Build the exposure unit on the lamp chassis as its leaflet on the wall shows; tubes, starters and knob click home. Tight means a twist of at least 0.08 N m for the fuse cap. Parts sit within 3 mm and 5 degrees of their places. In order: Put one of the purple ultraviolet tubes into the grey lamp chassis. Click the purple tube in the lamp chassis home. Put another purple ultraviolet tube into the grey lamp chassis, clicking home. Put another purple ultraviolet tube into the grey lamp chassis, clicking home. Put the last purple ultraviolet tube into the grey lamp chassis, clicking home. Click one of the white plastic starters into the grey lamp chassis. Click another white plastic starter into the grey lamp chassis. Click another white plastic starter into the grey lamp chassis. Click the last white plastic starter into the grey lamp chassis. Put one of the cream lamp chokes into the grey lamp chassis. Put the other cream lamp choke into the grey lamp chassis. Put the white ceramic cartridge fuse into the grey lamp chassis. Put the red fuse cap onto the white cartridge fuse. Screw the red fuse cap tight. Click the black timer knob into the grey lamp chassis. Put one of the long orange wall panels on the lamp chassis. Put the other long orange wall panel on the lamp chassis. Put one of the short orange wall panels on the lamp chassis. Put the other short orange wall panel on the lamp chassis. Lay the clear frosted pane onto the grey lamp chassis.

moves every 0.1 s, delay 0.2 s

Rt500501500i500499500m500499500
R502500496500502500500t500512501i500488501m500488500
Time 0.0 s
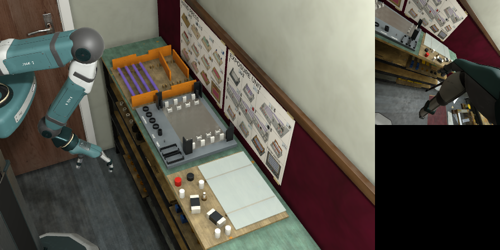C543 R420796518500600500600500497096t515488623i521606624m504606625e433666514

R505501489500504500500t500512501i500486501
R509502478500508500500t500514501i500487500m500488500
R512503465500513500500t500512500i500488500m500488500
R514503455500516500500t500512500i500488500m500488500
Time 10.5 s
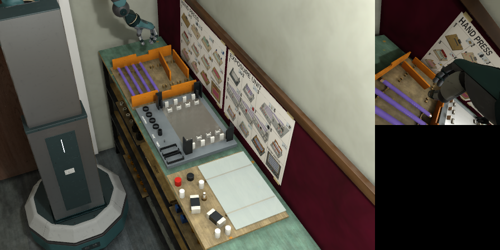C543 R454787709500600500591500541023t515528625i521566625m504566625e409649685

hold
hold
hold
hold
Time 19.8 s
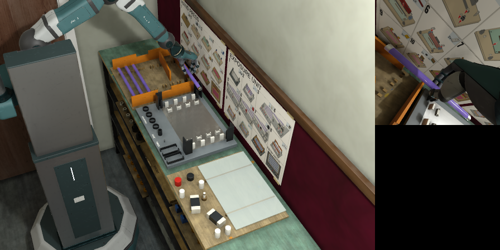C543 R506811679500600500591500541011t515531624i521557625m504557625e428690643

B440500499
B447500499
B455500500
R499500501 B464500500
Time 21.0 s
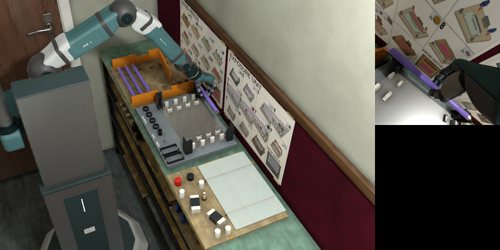C543 R523811641500600500591500541011t515531624i521557625m504557625e447690602

R503513492499500499500
R506523485498500499500
R508531481498500499500
R507533483498500499500
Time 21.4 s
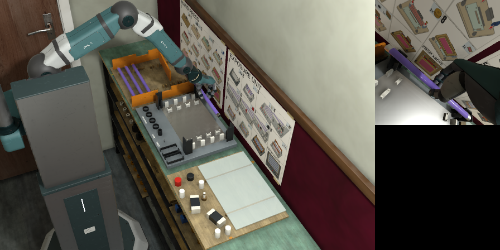C543 R524814639501600499591500541011t515531624i521557625m504557625e448692602

R504530489
R502521494499500499500
R501513497
Rt500512497m501495498
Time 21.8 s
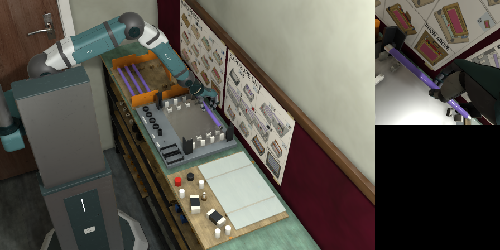C543 R526827633501600497591500540011t515531624i521557625m504557625e453702601

hold
R499500500
hold
hold
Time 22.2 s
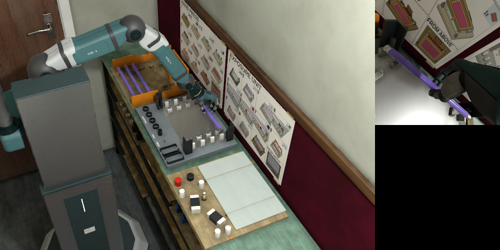C543 R527830632502600496591500541011t515531624i521556625m505557625e454705601

hold
R500501499
R500503499501501500500
R500505499
R499506500
R499508500
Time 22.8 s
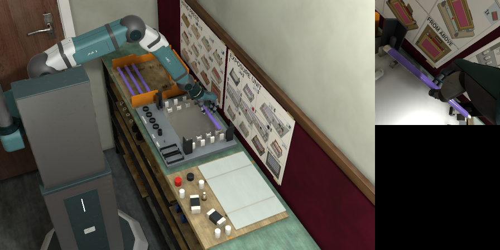C543 R526830632502600497592500540011t515531624i521556625m505557625e454705601

R500508501
R500508500
R500506500
R500503500
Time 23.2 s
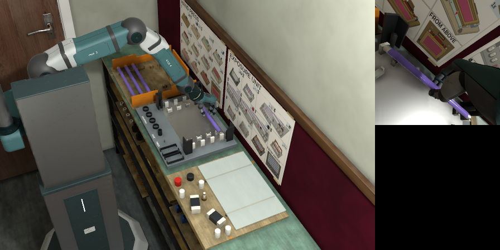C543 R526834632502600497592500540011t515531624i521556625m505557625e454708601

hold
hold
hold
hold
Rt501507498i500497499m500497499
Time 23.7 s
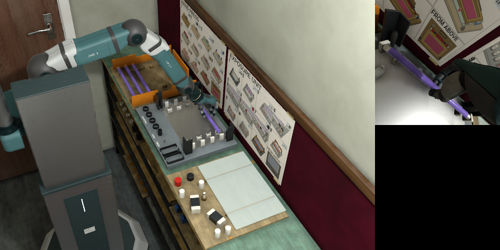C543 R526835632502600497592499540011t515531624i521556625m505557625e455709601

Rt500499500i500499500m500499500
Rt500498500i500502500m500502500
Rt500497500i500503500m500503500
hold
Rt501500500i500504500m500504500
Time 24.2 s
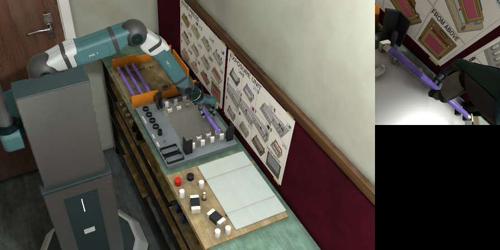C543 R526835632502600497592500540014t514529624i521557625m505558625e455709601

R500498500t500502500
R500495500i500503500m500503500
R500493500t500506500i500497500m499495500
R500493500m499495500
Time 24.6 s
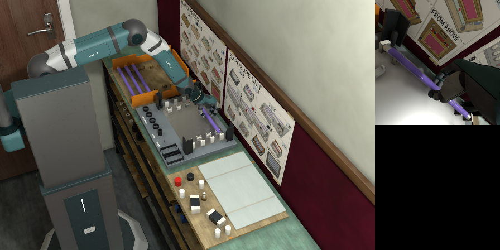C543 R526835632502600497592500540018t515529624i521562625m505562625e455709601

R500495500t500501500m500495500
Ri500496501m500499500
R500503500i500496500
R500507500i500495500
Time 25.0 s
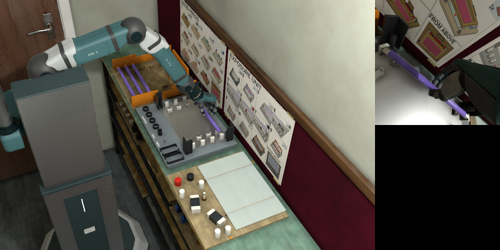C543 R526832632502600497592499540013t515531625i521559625m504558626e454707601

R499510500t501506499i500497499m500498499
R499513500t502516496i500491497m500495498
R500512500t503524492i499486494m501493497
Rt502523491i499485493m501492496
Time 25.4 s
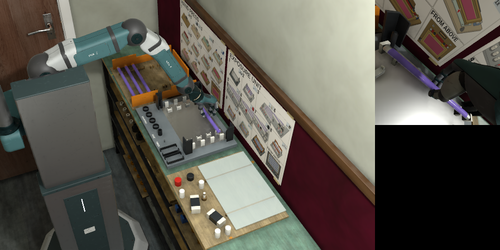C543 R526835632502600497592500540011t515531625i521556626m504558625e455709601

R501496500500500500500t502518493m500495498
R500488500t502514494
R500486500t501507498i499495498m500499500
R499491500t500499500i499500500m500501500
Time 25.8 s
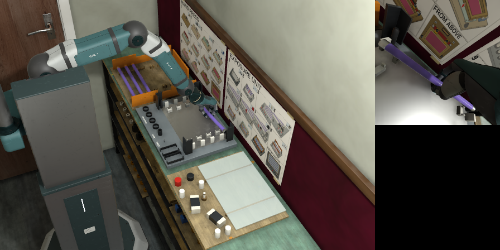C543 R526836632501600497592500540000t515543621i522550624m504551622e455711601

R500497500t500497500i500502500m500503500
R500501500t500495500i500504500m500505500
R500503500t500498500m500505500
R500503500
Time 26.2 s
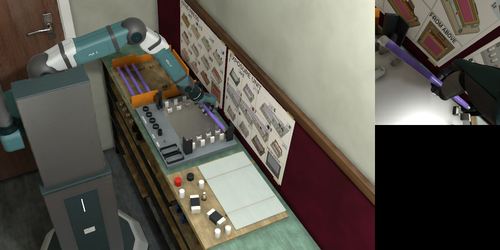C543 R526833632501600497592500540000t515540622i522552624m504553622e454707601

R500503500
hold
hold
Rt501498503i500499502m500500503
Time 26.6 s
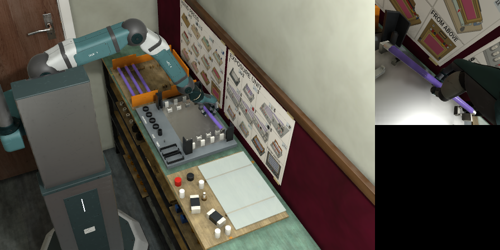C543 R526835632501600497592500540002t515539622i522555624m504557622e455709601

hold
Rt500500502i499496501m500498502
Rt500505500m500495500
Rt500501500i500498499m500495500
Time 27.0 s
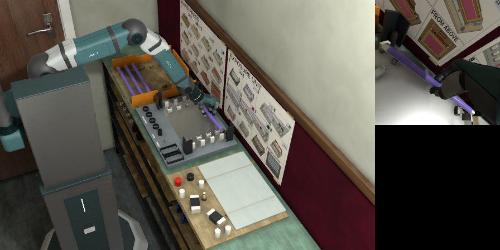C543 R526835632501600497592500540005t515536625i522556626m504557625e455709601

Rt501507498i500493498m500499499
Rt502516495i499487496m500498498
Rt503524491i498483493m500495497
Rt504525489i498481491m500494496
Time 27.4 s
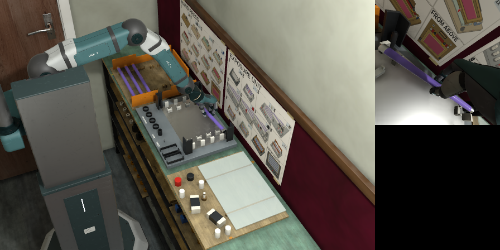C543 R526835632501600497592500540002t514537625i522554627m504554625e455709601

R500498500m501495498
R500497500t507523490m501497498
R500497500t507522491i500484493
hold
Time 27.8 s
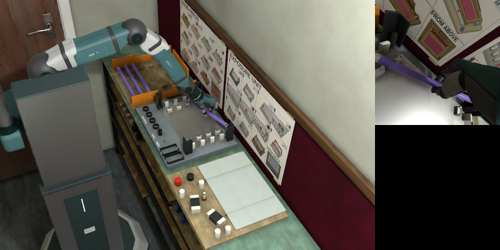C543 R526834632501600497592500540000t512540623i519551625m504551623e455708601

hold
hold
R500499500500501500500
R500498500501501500500
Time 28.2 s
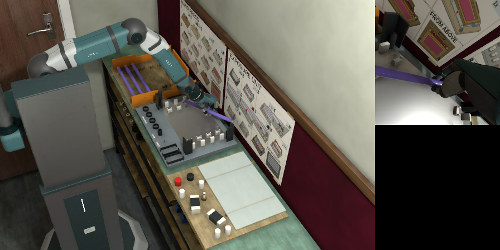C543 R526834632501600497592500540000t514544623i526548624m505551623e454708601

R500497500501502501500
R499497500502503501500t506518492i493486493m500496498
R499497500503504501500
R500498500503505502500
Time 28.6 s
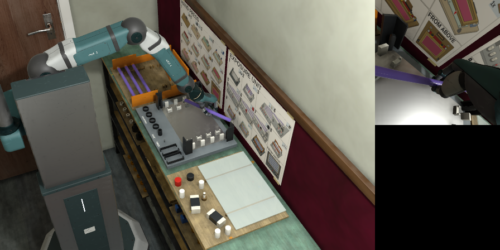C543 R526833632500600498593500538000t514544623i526548624m505551623e454707601

R500499500504506502500
R500500501504506502500t508518493
R499500501504506502500
R499500500504505501500
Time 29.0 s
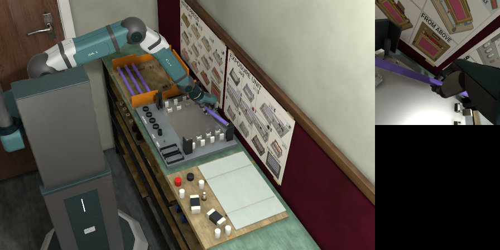C543 R526832632498600504595501530000t513544623i522550625m505551623e454707600

R500500500503505501500
R500500500503505502500
R500500500502504501500
R500500500501502500500
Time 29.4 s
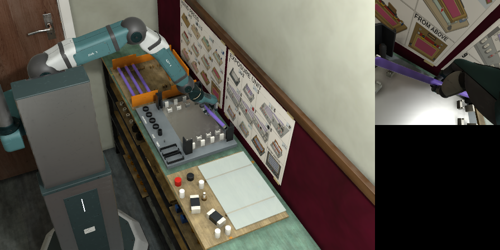C543 R526832633496600509597502523000t513543623i522550625m505551623e454707600

R500500500501501500500
hold
hold
Rt509519492m500497499
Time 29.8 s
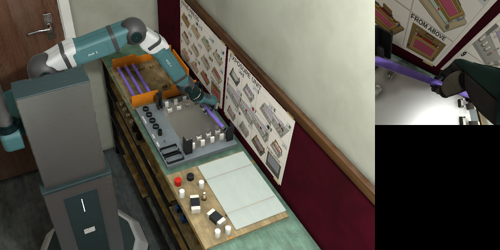C543 R526832633496599511598502520000t513543623i522550625m505551623e454707600

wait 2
R499500500
R499500500500501501500
R499500500501502501500
R499501499502503501500
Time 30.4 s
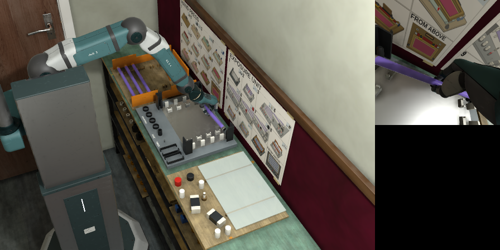C543 R526832633496599511598502520000t514543623i522550625m505551623e454707600

R499501499502504502500
R499501499502504502500
R499501499502504502500
R499501499502503502500
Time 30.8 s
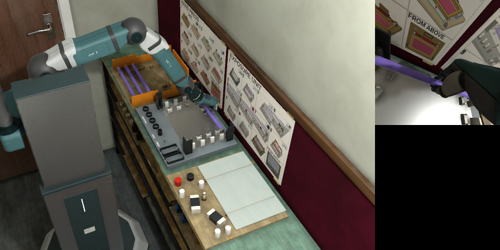C543 R525833633494599514599504516000t514543623i522550625m505551623e454707600

R499500499501502501500t510519491i497484492
R499500499501501501500
hold
hold
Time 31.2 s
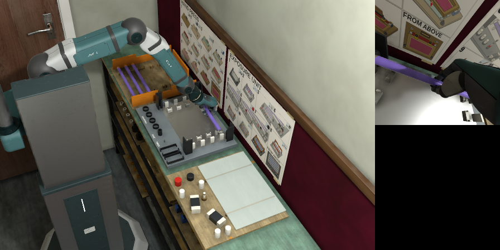C543 R525833633493598516599505512000t514543623i522550625m505551623e454707600

R500500500500500500500
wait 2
R500501500500499499500
R500502500499498499500
R500503500499498499500
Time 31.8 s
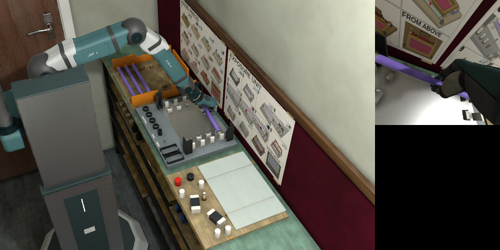C543 R525833632492598517599506511000t514544623i522550625m505551623e455707600

R500504499499498499500
R500505499499498499500
R500505499
R500504499t510518492i497483492
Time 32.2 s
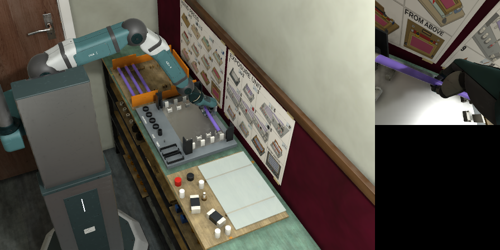C543 R525835632493599515599505514000t514544623i522550625m505551623e455708600

R501503499
R501502499
R500503499
R500503500
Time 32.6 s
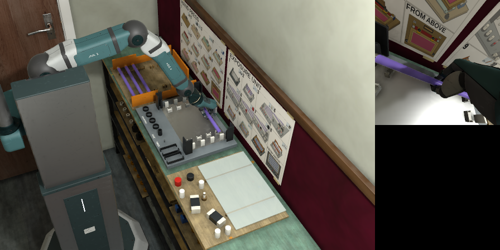C543 R525836632494599514599504514000t515543623i523550625m505550623e455710600

R500502500
R500501500
Rt510518492i496482491
hold
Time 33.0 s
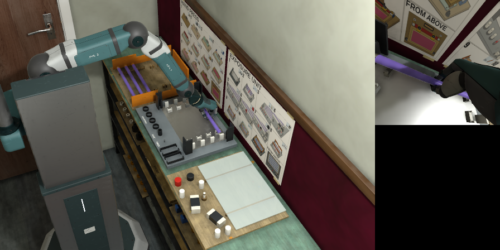C543 R525838632494599514599504514000t515543623i523550625m505550623e455711600

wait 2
Rt505509496i498491496m500499499
Rt501500500i500499500m500499500
Rt500498500i500502500m500502500
Rt501497500i500505500m500505500
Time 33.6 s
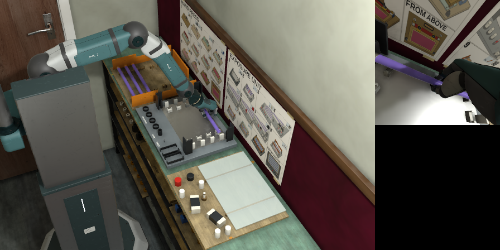C543 R525838632494599514599504514000t515543623i522550625m505550623e455711600

Rt501490500i501516501m500512501
Rt501485501i501522500m500514502
Ri499521499m500517502
Ri498515498m500515502
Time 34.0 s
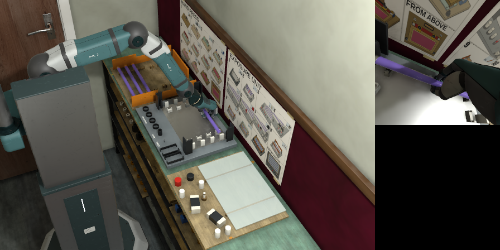C543 R525838632494599514599504514003t515538623i523555625m505555623e455711600

Ri498502500m499514502
Rt500498501i499495502m499511503
R500501501499498500500
R500501501497495499500
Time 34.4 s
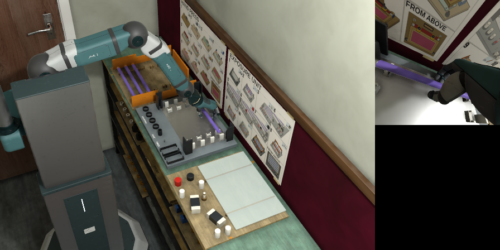C543 R525837632494599514599504514032t515526624i521576624m504570623e455711600

R500500501495492498500i500498500m500505503
R501499502493488497500
R501497502491486496500m500502502
R501495502491486496500m500500501
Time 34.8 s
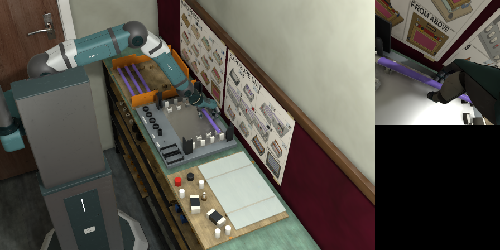C543 R525837631495599510598503520033t515524625i521570626m504574625e455710600

R500491502493489497500m500495499
R500486501496493498500m500494499
R500485500498497499500m500495499
R500488500m500497499
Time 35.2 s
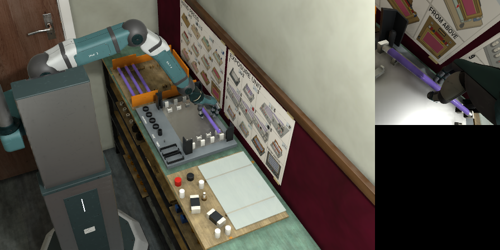C543 R526835631500600497592501538033t515524625i521570626m504575627e455709601

R500492500
hold
hold
hold
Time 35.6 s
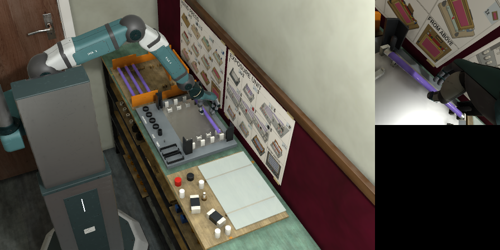C543 R526830631501600496591501541030t515524625i521570626m504569625e454704600

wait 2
Rt500506500i500494500m500495500
hold
Rt500506500i500494500m500495500
Rt500506500i500493500m500495500
Rt500506500i500494500m500495500
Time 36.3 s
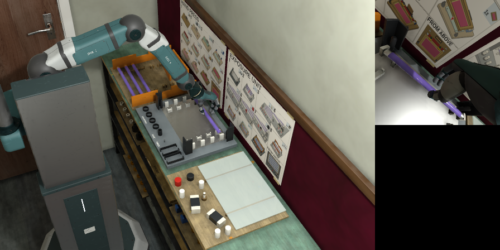C543 R526830631501600496591501541022t515528625i521565626m504566625e453704600

Rt500506500i500493500m500495500
Rt500506500i500493500m500495500
Rt500506500i500493500m500495500
Rt500506499i500495499m500494500
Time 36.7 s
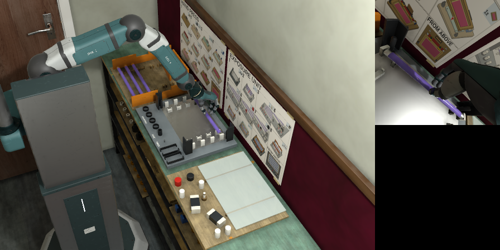C543 R526830631501600496591501541009t515535625i521558626m504560625e453704600

Rm500494500
R500501500t500504499i500496499m500499500
R500504500t500505499m500501499
R500506500m500501499
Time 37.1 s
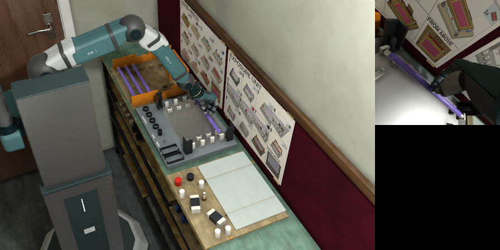C543 R526830631501600496591501541000t515541625i521552626m504553626e454704600

R499507500t501505498
R499508500t501508497i499493497m500499499
R499511500m500499500
R499514500
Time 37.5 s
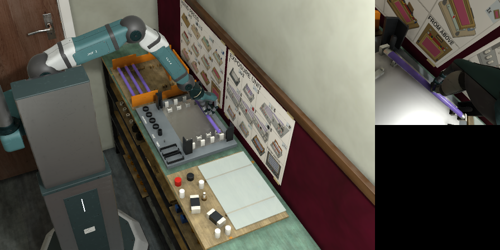C543 R526831632501600496591501541000t515542625i521551626m504553625e454705601

R498517500
R498518500
hold
R498518500
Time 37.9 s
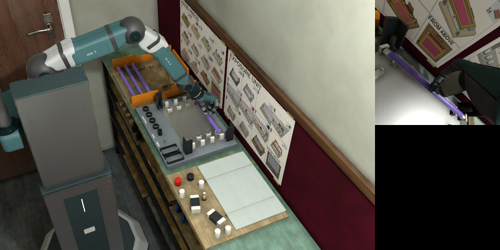C543 R526831632502600496591500541000t514540625i521550625m504552624e454706601

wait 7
R498513500
R498507500i500495498
R498503500t501504499i500499500m500503501
R498500499t501496500i500507501m500508501
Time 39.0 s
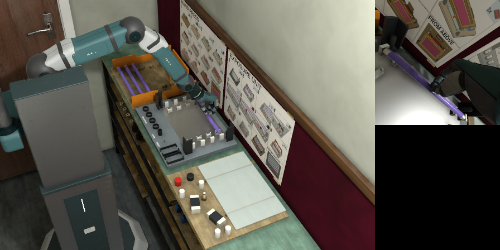C543 R526831632502600496591500541000t514540625i521550625m504552624e454706601

Rt501489500i500512500m500510501
R499503500t500488500i500513499m500508500
R500504501t500492500
R500505500t500497500i500503500m500502500
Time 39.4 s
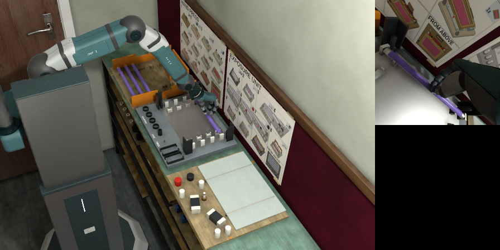C543 R526831631501600496591501541006t515537624i521556626m504559625e454705600

R500505500
R500505500
R500504500
R500503500
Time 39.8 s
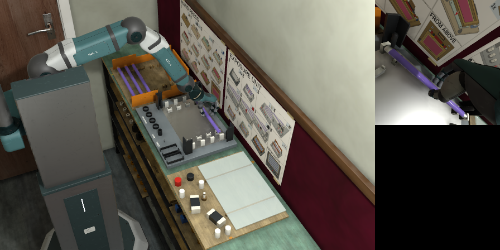C543 R526833631501600496591501541019t515530624i521564625m504564625e454707601

R500502500
hold
hold
Rt500506500i500495500m500496500
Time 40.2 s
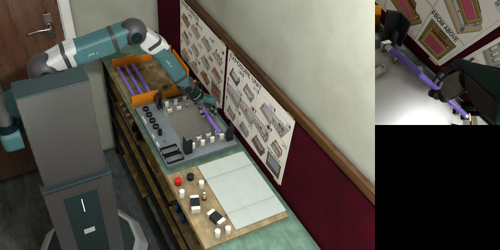C543 R526834631501600496591501541019t515530624i521564625m504564625e454708601

hold
Rt500506500i500494500m500495500
Rt500501500i500499500m501500500
Rt500506498i499496498m500499499
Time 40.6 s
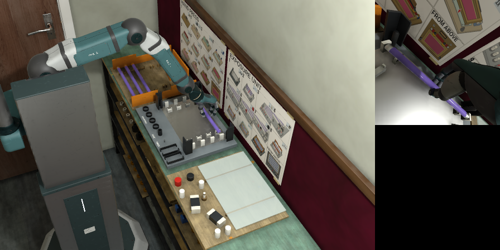C543 R526834631501600496591501541013t515532625i521561626m504561625e454708601

Rt501512496i499493497m500497498
Rt501515495i499491497m500496498
R500498500
R500497500
R501497500i500491497
hold
R500497500
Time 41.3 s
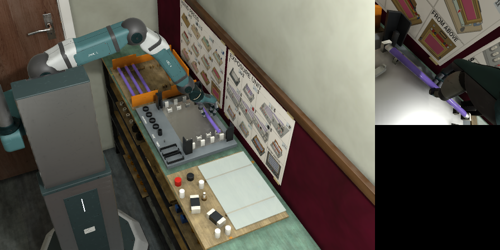C543 R526834631501600496591501541011t515534624i521560625m504560625e454708601

hold
Rt501510497i500494498m500497499
Rt500503499i500498499m500499500
Rt500499500i500501500m500501500
Rt500497500i500503500m500503500
Rt500496500i500505500m500506500
Rm500503500
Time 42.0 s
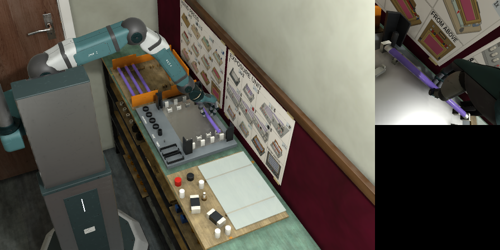C543 R526833632501600496591501541014t515532625i521560625m504561625e454707601

Rt500497500i500503500
Rm500501500
R499499500m500501500
R498494499
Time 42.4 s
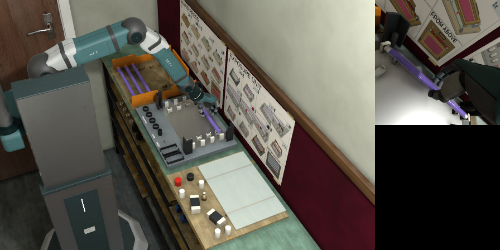C543 R526833632501600496591501541022t515528625i521565625m504565625e454707601

R494488499
R484481496
R473476494501500500500
R461477491
